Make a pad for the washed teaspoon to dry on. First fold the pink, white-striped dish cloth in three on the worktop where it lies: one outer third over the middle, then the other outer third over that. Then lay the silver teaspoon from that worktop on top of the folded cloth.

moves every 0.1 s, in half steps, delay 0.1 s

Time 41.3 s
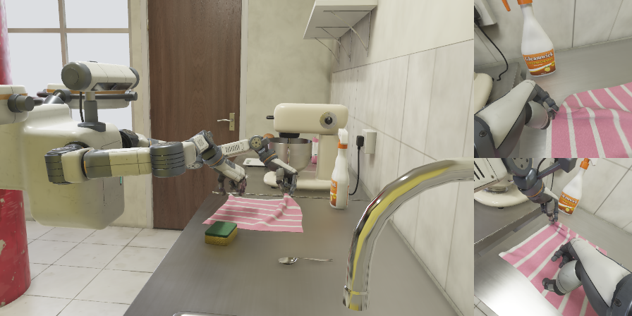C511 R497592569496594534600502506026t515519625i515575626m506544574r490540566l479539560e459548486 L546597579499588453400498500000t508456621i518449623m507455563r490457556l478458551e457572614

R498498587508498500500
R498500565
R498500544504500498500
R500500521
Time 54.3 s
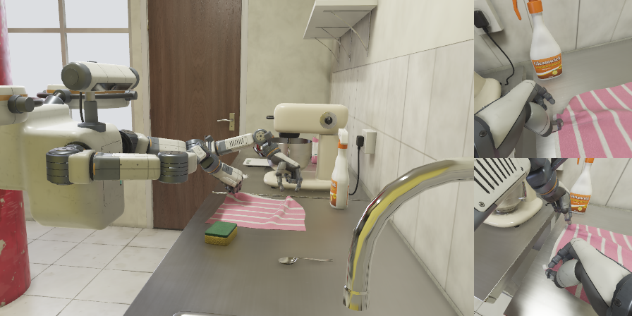C511 R496599590503584554600502493000t516539623i516554624m506545564r490543556l478542551e459557497 L548592586498591458400499503022t515479624i515428626m506457574r490460566l479461559e460566612

R474502490500490500500 L499484510520502499500
R478502491500490500500 L500486508517502499500
R487502494 L500492503510502501500
hold
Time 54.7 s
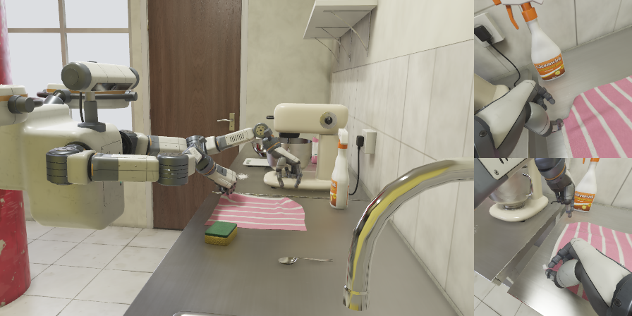C511 R490599588499584554600501500000t516539623i516554624m506545564r490543556l478542551e459557493 L548589588498595470400499505022t515479624i515428626m506457574r490460566l479461559e461563611

hold
hold
hold
L491510492502496504500t500505500i500494500
L481520483502492510500t500508500i500492500
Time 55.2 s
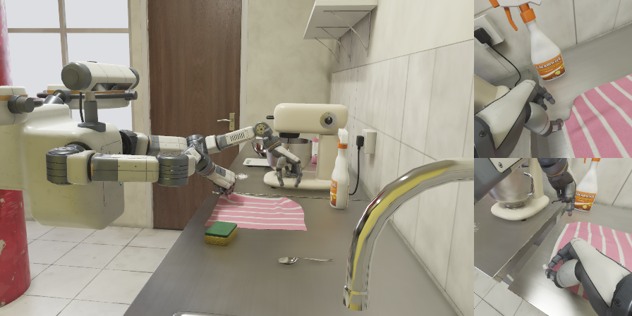C511 R490599588499584554600501500000t516539623i516554624m506545564r490543556l478542551e459557493 L548589588497596471400498505022t515479624i515427626m506457574r490460566l479461559e461563612

L476524476502490513500
L476522476504490514500
L479526481503492511500
L485526484503494508500
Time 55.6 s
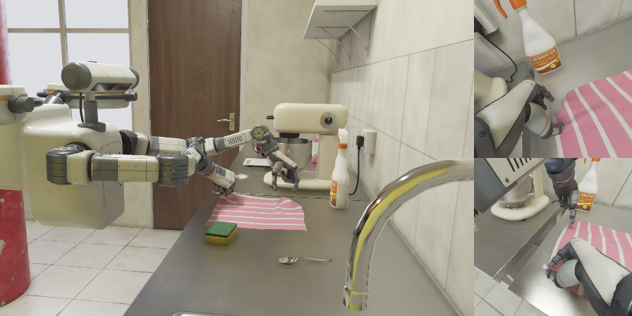C511 R490599588499584554600501500000t516539623i516554624m506545564r490543556l478542551e459557493 L543594583490596473401489497034t515487624i515420626m506457574r490460566l479461559e460566612

L490526491500496506500
L494526495
L499524499
L500520500
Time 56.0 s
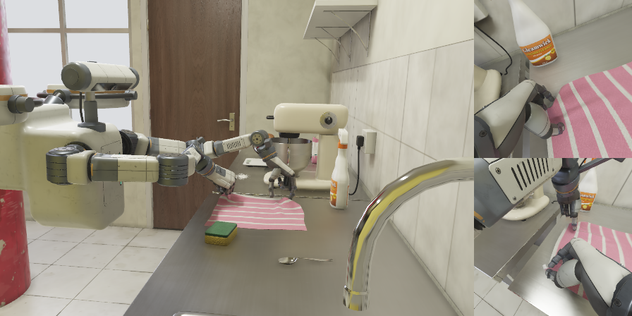C511 R490599588499584554600501500000t516539623i516554624m506545564r490543556l478542551e459557493 L541600581488596473401486495034t515487624i515420626m506457574r490460566l479461559e459569613

L506510508
L512506516
L518506519
L520506520501500501500i499497500
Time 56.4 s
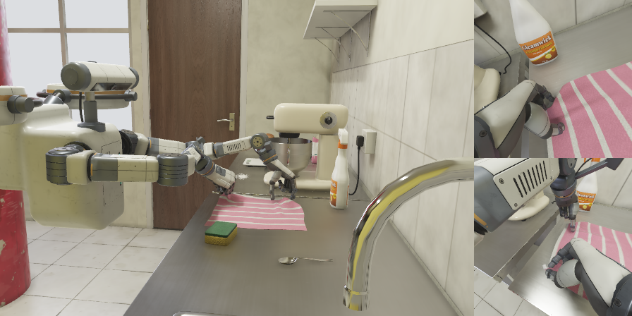C511 R490599588499584554600501500000t516539623i516554624m506545564r490543556l478542551e459557493 L543601583488596473401487495033t515487624i516422625m506457574r490460566l479461559e460568611

L518506522
L518504522t500494500i499504500
L517504517
L514500515i499504500
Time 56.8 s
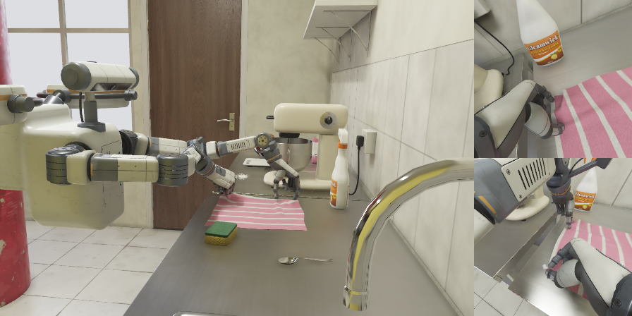C511 R490599588499584554600501500000t516539623i516554624m506545564r490543556l478542551e459557493 L546601587488596473401486495029t515484624i515425625m506457574r490460566l479461559e463566608

L508484509t500499500i500501500
L504470504501500499500t501495499i501505499m500500499r500500499
L501462499502504491500t501488498i502512498m500500497r500500497l500500498
L501464496502510486500t500501500i500499500m500500501r500500501l500500501
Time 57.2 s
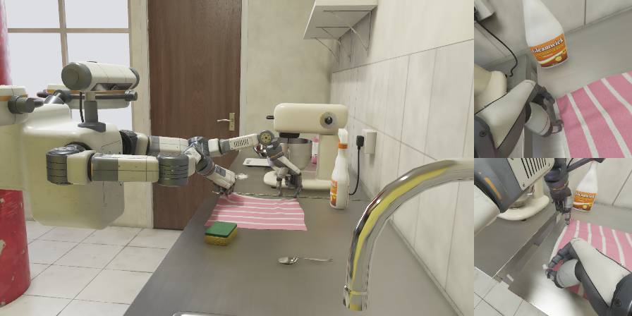C511 R490599588499584554600501500000t516539623i516554624m506545564r490543556l478542551e459557493 L548597589489596474401487495021t515479624i516430625m506457573r490460565l479461559e463563608

L503470497501512484500t500503501i499495501l500500501
L504480496502510486500r500500502
L503490497502506491500
hold
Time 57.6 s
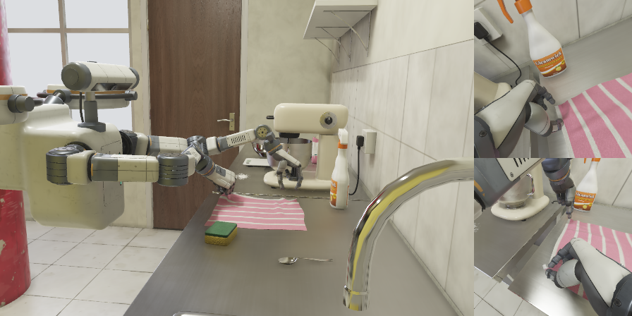C511 R490599588499584554600501500000t516539623i516554624m506545564r490543556l478542551e459557493 L549592588497597476400498503022t515479625i515427625m506457575r490460566l479461560e462564610

hold
L493510499501504499500t500498500e490502515
L483522498506506500500t500493499i500505499m500500499r500500499l500500499e483510522
L480532498507506501500t500499500i499500500l500501500
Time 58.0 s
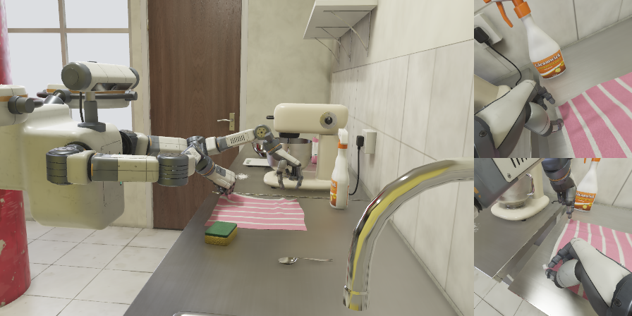C511 R490599588499584554600501500000t516539623i516554624m506545564r490543556l478542551e459557493 L548593588498597478400499505021t515478625i515427625m506457575r490460566l479461560e460565613

R500500500 L483534498506506500500i499500500r499500500
L490530499503504500500m500500501
L494526500
L499524499l500499500
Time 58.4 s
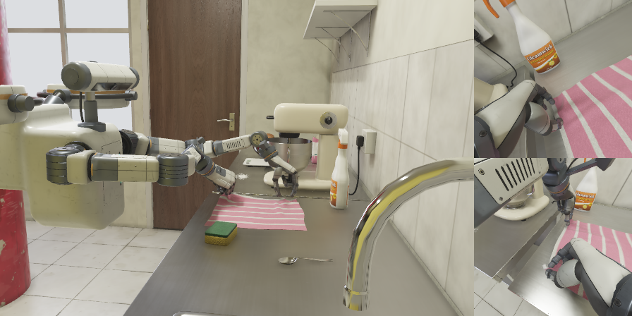C511 R490599588499584554600501500000t516539623i516554624m506545564r490543556l478542551e459557493 L545600588497598481400499508020t515477625i515428625m506457574r490460566l478462560e458568615

L500520500r501500500
L500512500
hold
L500508500t499500500i500500501
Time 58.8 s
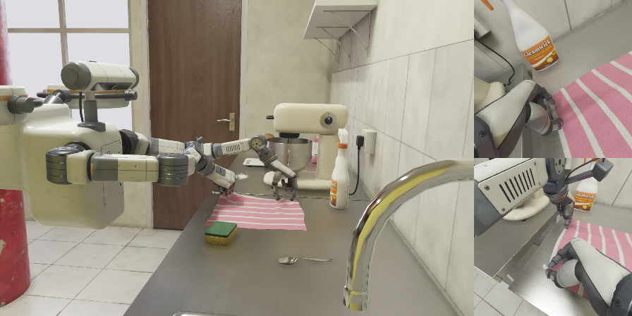C511 R490599588499584554600501500000t516539623i516554624m506545564r490543556l478542551e459557493 L545602588498598481400499508020t515478625i515429626m506457575r490460566l478461560e458569615

hold
Lt499497500i500503500
L497510500t500492499i501507499m500500499r500500499l501500499
L494510500t501486497i502513497m500500497r500500497l501500497
L494510500t501482495i502517495
L494508500t501485496m500500497r500500497l501500497
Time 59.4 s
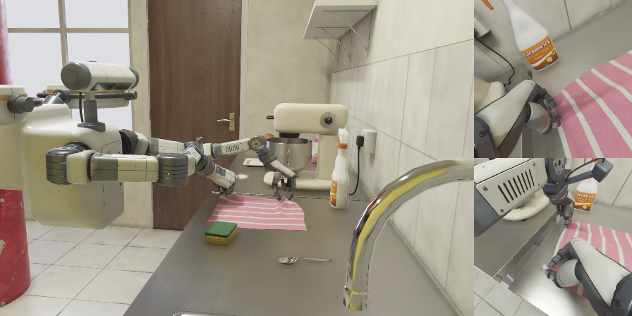C511 R490599588499584554600501500000t516539623i516555625m506545564r490543556l478542551e459557493 L544603588497598481400499508002t516466622i517442623m506457572r491460564l479461557e457570616

Rt500504499 Li501507498m500500497r500500497
L496504502t500493499i501504500m500500497l500500498
Ri501495498 L496504502t500493498m500500497r499500497l500500498
Rt500504499 L494504500t500492498i501506499m500500497l500500498
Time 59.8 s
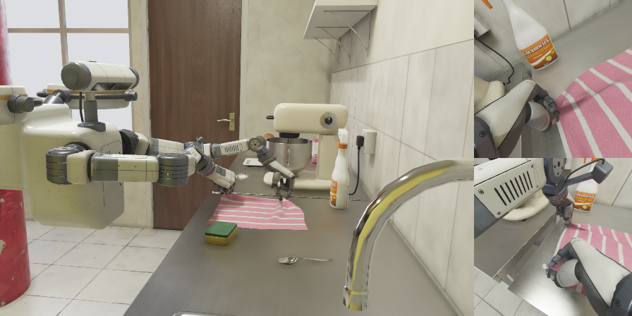C511 R490599588499584554600501500000t516539623i516555625m506545564r490543556l478542551e459557493 L543603588497598481400499508000t517461622i517446622m506457568r490460560l479461555e456570617

L494506500t500491497i501507497m500500497r500499497l500499498
L494506500t500490497i500508497m500500497l500499498
L496506502i501508497r500499498l500499498
Lt500490497m500499498r500499498
